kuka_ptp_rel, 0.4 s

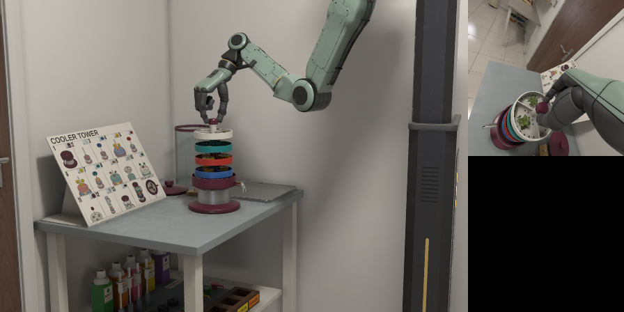R joints 27 22 99 39 -108 -62, 586 -119 301, 0 0 -100, 62 78 0, 16, tips 19 30 148, 21 78 150, 8 52 89, -13 48 80. Torso joints 833. Camera -238 1842 548, 35 -92 -17, -93 -36 -1

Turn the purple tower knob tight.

PTP_REL {A1 -1.17, A2 -5.61, A3 8.73, A4 -7.73, A5 7.98, A6 17.46}
GRIP(0.0)
SET_thumb({thumb_x 0.1, thumb_y 6.3, thumb_z -1.1})
SET_index({index_x 0.2, index_y -5.8, index_z -1.2})
SET_middle({middle_x 0.1, middle_y 0.1, middle_z -6.5})
SET_ring({ring_x 0.0, ring_y 0.1, ring_z -5.6})
